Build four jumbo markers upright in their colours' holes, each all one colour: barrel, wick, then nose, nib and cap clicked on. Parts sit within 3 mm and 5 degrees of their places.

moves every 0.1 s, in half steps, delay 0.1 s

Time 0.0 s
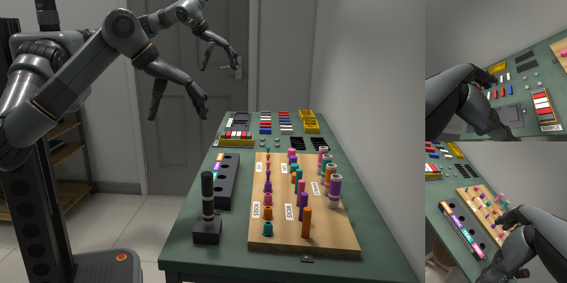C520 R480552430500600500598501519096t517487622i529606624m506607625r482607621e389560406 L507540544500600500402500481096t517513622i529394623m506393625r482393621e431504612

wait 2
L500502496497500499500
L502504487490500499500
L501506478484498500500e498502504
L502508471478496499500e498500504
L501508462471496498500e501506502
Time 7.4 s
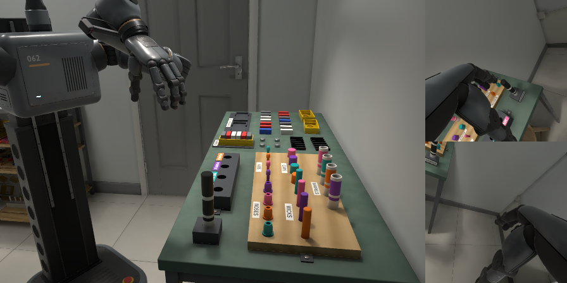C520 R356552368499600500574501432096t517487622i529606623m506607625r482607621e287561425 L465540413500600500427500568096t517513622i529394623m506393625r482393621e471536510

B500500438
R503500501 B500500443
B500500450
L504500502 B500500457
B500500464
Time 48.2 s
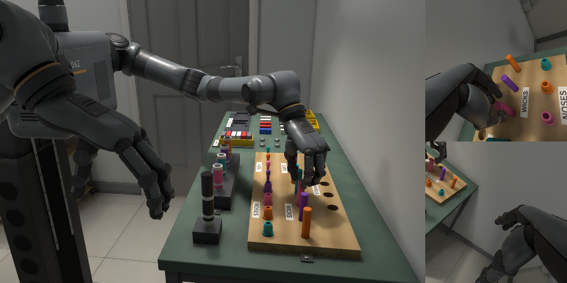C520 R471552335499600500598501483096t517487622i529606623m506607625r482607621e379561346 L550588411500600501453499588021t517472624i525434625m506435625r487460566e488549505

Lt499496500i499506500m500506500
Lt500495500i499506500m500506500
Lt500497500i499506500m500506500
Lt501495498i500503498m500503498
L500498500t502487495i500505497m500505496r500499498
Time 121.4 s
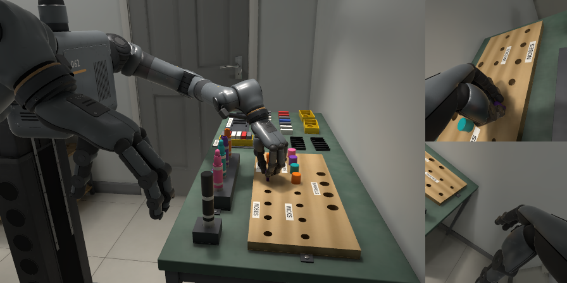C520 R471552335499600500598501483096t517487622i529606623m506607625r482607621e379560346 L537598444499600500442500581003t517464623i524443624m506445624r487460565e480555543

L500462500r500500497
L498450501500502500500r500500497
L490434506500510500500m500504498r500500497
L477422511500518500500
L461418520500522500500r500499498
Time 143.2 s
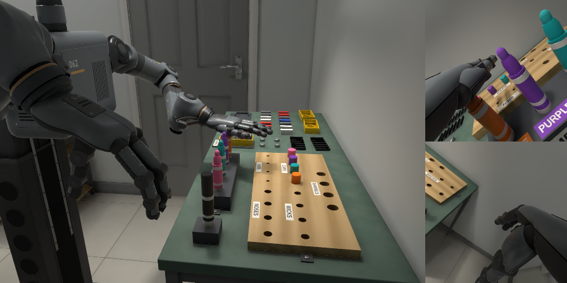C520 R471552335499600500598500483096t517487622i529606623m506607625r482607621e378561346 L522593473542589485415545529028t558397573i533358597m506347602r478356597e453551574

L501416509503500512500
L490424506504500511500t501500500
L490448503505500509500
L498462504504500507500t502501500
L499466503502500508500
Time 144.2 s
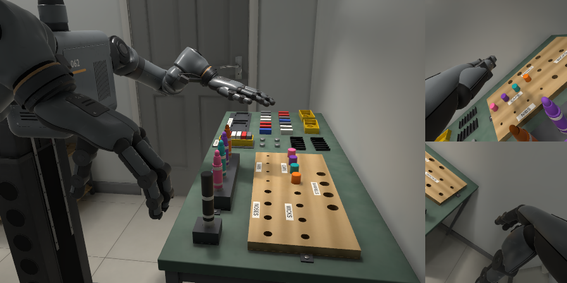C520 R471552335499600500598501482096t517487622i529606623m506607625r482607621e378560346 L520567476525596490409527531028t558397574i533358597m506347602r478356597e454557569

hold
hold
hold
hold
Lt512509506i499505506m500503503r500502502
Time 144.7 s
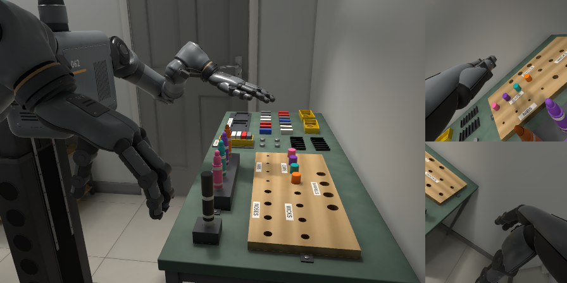C520 R471552335499600500598501483096t517487622i529606623m506607625r482607621e378560346 L520565477524597491409526531028t558397574i533358597m506347602r478356597e454565565

Lt523535523i498515515m500514512r503524517
Lt511565540i497524520m500526519r507575517
Lt474585544i497530520m500537518r508596480
Lt441581527r505569452
Lt452550510m500518504r502526458
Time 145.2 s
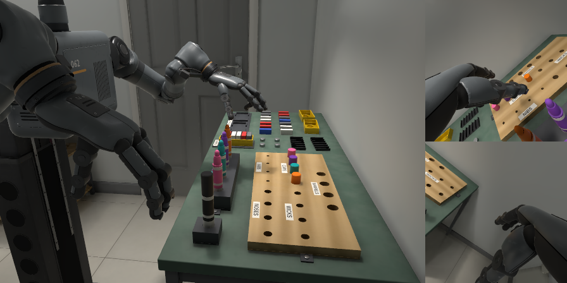C520 R471552335499600500598501483096t517487622i529606623m506607625r482607621e378560346 L520565476524597491409526531073t561474621i530387620m506382623r487449599e454565565

Lt474527497r500504483
L500500500501500502500t488511497m500503500r500501494
L505500501t492498500i500504501m500504500r500500496
L526498505501500502500t495489501i499509501m500509500
L550500510501502506500t498486501i499510500m500512500
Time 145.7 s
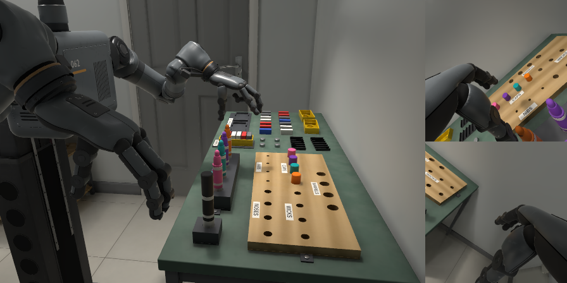C520 R471552335499600500598501483096t517487622i529606623m506607625r482607621e378560346 L521565477523597491408525531096t518509623i529399625m506395625r487460567e454564564

L574514515503504510500i499509499m500511500
L590528519504504511500t500495500i499508499m500511500
L594538519504504511500i499511500m500512500
L593544517504506511500t500498498i499511500m500512500
L589552518504506511500t500492500i500505500m500505500
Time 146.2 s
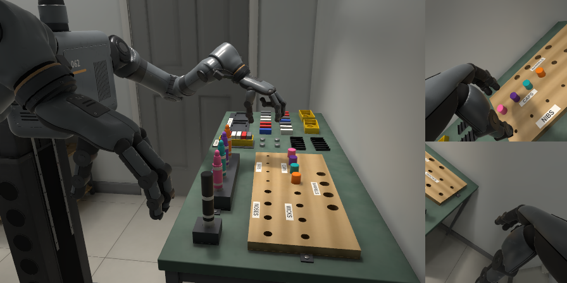C520 R471552335499600500598501483096t517487622i529606623m506607625r482607621e378561346 L543572481513599495408514536065t517497624i527416625m506414625r487460567e462561561

L582560517504504511500t500493500i500500499
L573568513505504509500t500496500i500502500m500503499r500500499
L560570511505504509500i500502500m500503500r500500499
L536562507504504507500i500500501m500501500r500501500
L515546503502502503500t500495500i500502500m500501500r500500499
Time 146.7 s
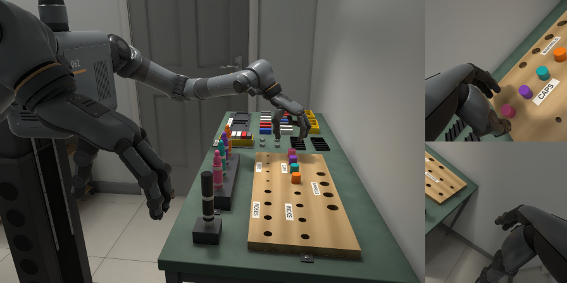C520 R471552335499600500598501482096t517487622i529606623m506607625r482607621e378561346 L562589485502600499409502540053t517489624i527421625m506420625r487460566e470560553

L504524502t500497500i500501500r500500501
L501506502500500500500i500502500m500502500
Lt500499500i500499500m500500501r500500501
Lm500499500
L499502498t500497500i500504500m500503500
L499508498t500495500m500506500
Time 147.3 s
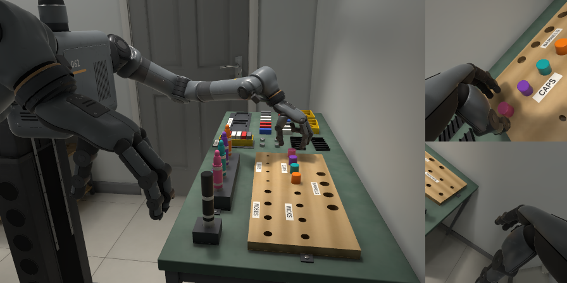C520 R471552335499600500598501483096t517487622i529606623m506607625r482607621e378561346 L563594485500600499409501541049t517486624i526421625m506421625r487460567e471561551

L499516498501500502500i500505500
L498524501t500496500i499505500m500505500
L500528500t500496500i499505500m500506500
L500524500t500496500i499505500m500506500
L500514500t500496500i499506500m500506500
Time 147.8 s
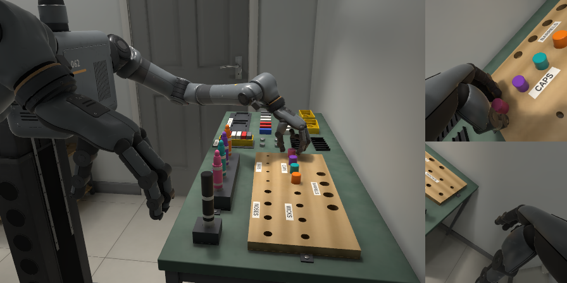C520 R471552335499600500598501483096t517487622i529606623m506607625r482607621e378561346 L563599485499600500409500541033t517479624i526430625m506430625r487460567e470563550

L500508500t500495500i499506500m500506500
Lt500495500i499506500m500506500
Lt500495500i499506500m500506500
Lt500495500i499506500m500501500
Lt500499500i500502500m500502499
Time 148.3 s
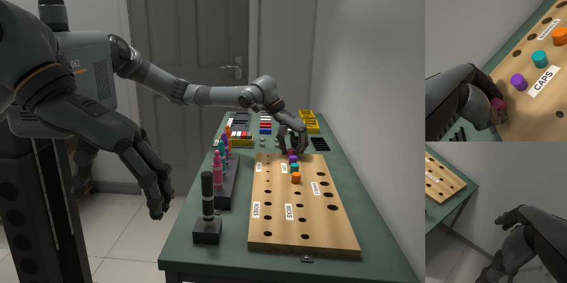C520 R471552335499600500598501483096t517487622i529606623m506607625r482607621e378560346 L563601485500600500409500541019t517473624i525438625m506438626r487460567e470563550

Lt501487496i499507497m500508496r500500498
Lt502477492i499513495m500513494r500500497
L498498501t502476491i499513495m500513494r500500497
L498488501t502479493i499512496m500512495r500500497
L498474501r500500497
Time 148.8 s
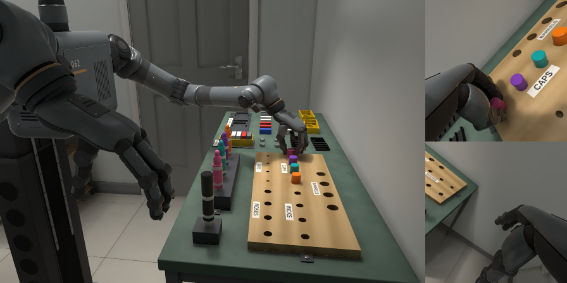C520 R471552335499600500598501483096t517487622i529606623m506607625r482607621e378561346 L563601485500600500409500541016t517471623i525439625m506438625r487460564e470563550

L498458501t502478492i499513495r500500497
L494448494500502500500t502479493i499512496r500500497
L477444476500506500500r500500497
L458444460500510500500e506486506
L446442448500510500500r500499498e506486503
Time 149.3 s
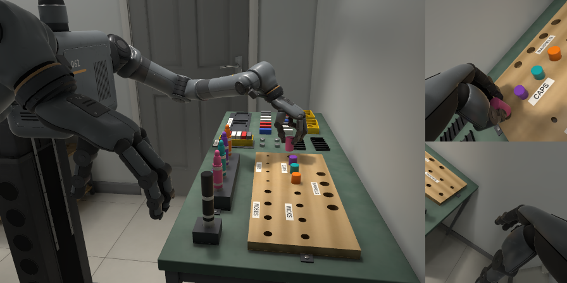C520 R471552335499600500598501483096t517487622i529606623m506607625r482607621e378561346 L559588481500600499410500544016t517471623i525439625m506439625r487460559e471561551

L441444442500512500500t502477492i499513495m500512495
L436446438500514500500t503474491i499514495m500514494r500499499
L436450438498512501500t503471489i499516494m500515493r500499499
L435452436498512501500t504470488m500516493r500499499
L435456436500512500500r500499499
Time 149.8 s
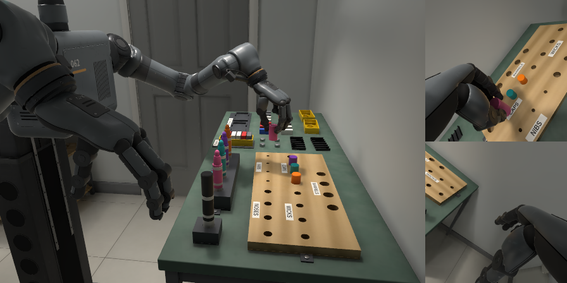C520 R471552335499600500598501483096t517487622i529606623m506607625r482607621e378560346 L542573465501600499416501554015t517471623i525439625m506439625r487458557e474558550

L434460434500512500500
L433462433500514500500
L430468432500514500500
L430472432499512498500
L429478430497512499500
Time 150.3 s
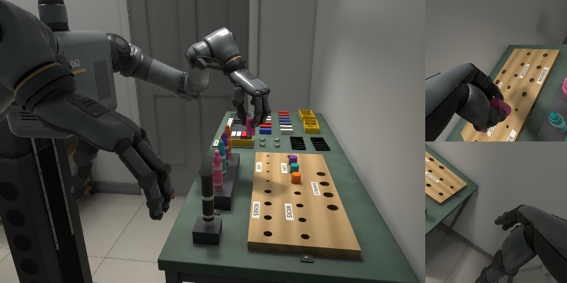C520 R471552335499600500598501483096t517487622i529606623m506607625r482607621e378560346 L524563447502600499423502564015t517471623i525439625m506439625r486457556e479557541

L429484430498512501500
L430494432500512500500
L436504438500512500500
L451512452498510501500
L468512470498506501500t503474490i499515494m500514493
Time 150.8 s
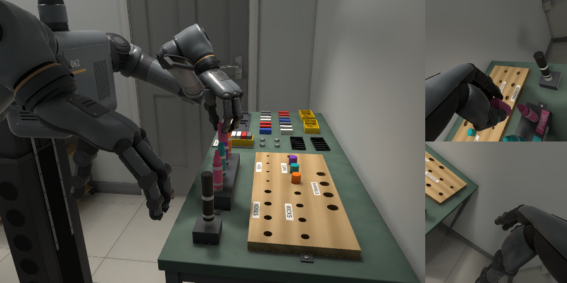C520 R471552335499600500598501483096t517487622i529606623m506607625r482607621e378560346 L505561429502600498430503572015t517471623i525439625m506439625r486457556e483557528

L485508486t502479493i499512496m500511495
hold
hold
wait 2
L502504499502500499500t503475491i499514495m500513494
L502510496t504471489i499516494m500515493
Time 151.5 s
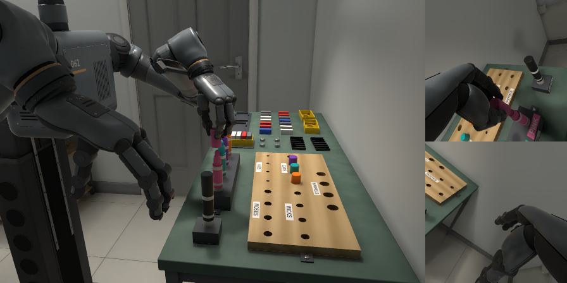C520 R471552335499600500598501483096t517487622i529606623m506607625r482607621e378560346 L502563426502600498432503573016t517471623i525439625m506439625r486457556e483558525

L501522497
L500534500
L500540500
L500540500
L501540502e492508514
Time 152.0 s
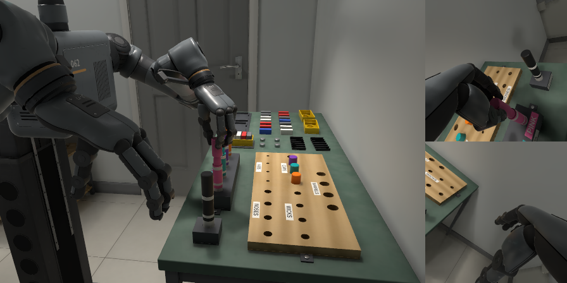C520 R471552335499600500598501483096t517487622i529606623m506607625r482607621e378560346 L503570425502600498432503573015t517471623i525439625m506439625r486457556e481562527

L501538502
L500532500
L498536501t504467486i499518493m500517492
L501538502t504463483i498520492m500519491
L504534502504500502500t505459479i498521490m500520489
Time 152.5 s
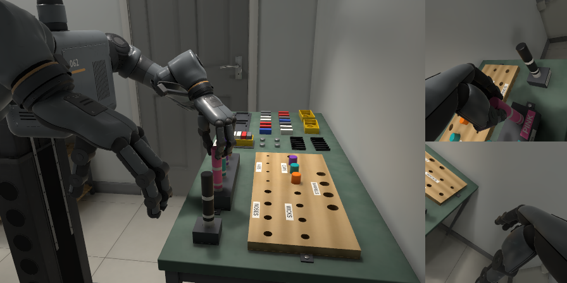C520 R470552335500600500598500483096t517487622i529606623m506607625r482607621e378560346 L502575425504600497432505573015t517471623i525440625m506440624r486457556e480563529

L502520503
L501508502t506460480
L501500502
L501494502
hold
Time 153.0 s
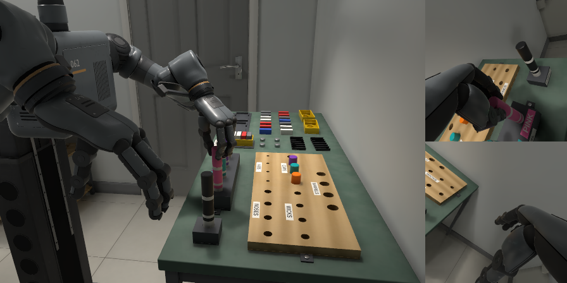C520 R471552335499600500598501483096t517487622i529606623m506607625r482607621e378561346 L503575425503600498432503573015t517471623i525440624m506439624r486457556e480563528

L500494500t505462482i498520492m500519490
Lt504468487i499516494m500516493r500499499
Lt504471488i499515494m500515493r500499500
L500500500t503478492i499512496m500512495
L500502500t501492498i500504499m500504498r500501500
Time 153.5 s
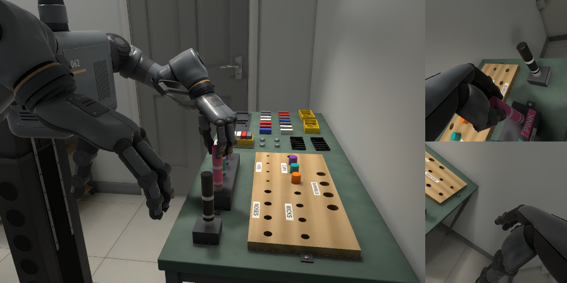C520 R471552335499600500598501483096t517487622i529606623m506607625r482607621e378560346 L503575425503600499432503573015t517471623i525439624m506439624r486457556e480562528

L498504501t499500500i500499500m500499500r500501500
Lt500501500i500499500
L500496500t500501500i500498500m500498500
L500480500t500501500i500498500m500498500
L501464502t500504500i501495500m500494500r500501502
